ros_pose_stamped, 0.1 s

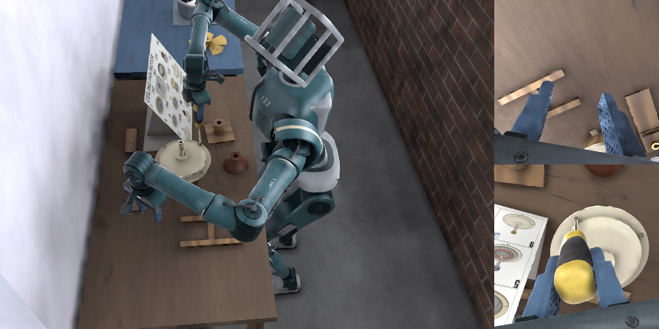R 345 -44 260, 1 1 -100, -53 85 0, 29. L 455 391 281, 0 -1 -100, 81 -58 1, 46. Base. Camera 221 1126 1371, -3 -64 -76, -100 1 3
right_pose: {position: {x: 0.3453, y: -0.0438, z: 0.2595}, orientation: {x: -0.275, y: 0.961, z: 0.002, w: 0.004}}
right_gripper: {position: 0.0286}
left_pose: {position: {x: 0.4551, y: 0.3909, z: 0.2812}, orientation: {x: 0.889, y: 0.459, z: -0.001, w: 0.004}}
left_gripper: {position: 0.0457}
base: {forward: 0.0000, left: 0.0000, turn_left: 0.000}

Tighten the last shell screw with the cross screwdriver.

right_pose: {position: {x: 0.3459, y: -0.0446, z: 0.2575}, orientation: {x: -0.030, y: 1.000, z: 0.005, w: 0.003}}
right_gripper: {position: 0.0000}
left_pose: {position: {x: 0.4554, y: 0.3910, z: 0.2811}, orientation: {x: 0.889, y: 0.458, z: -0.001, w: 0.004}}
base: {forward: 0.0000, left: 0.0001, turn_left: 0.000}
